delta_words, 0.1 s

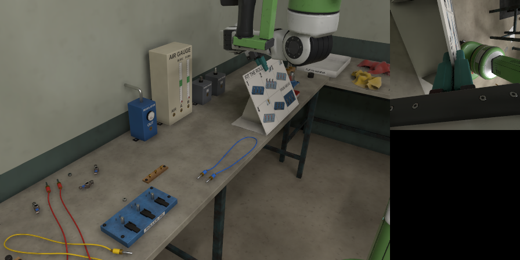R 347 557 1594, 49 86 -17, 71 -50 -50, 7. Base. Camera 798, 0 49 87, 100 0 0

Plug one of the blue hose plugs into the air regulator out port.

R right 0 open 22 B500500500
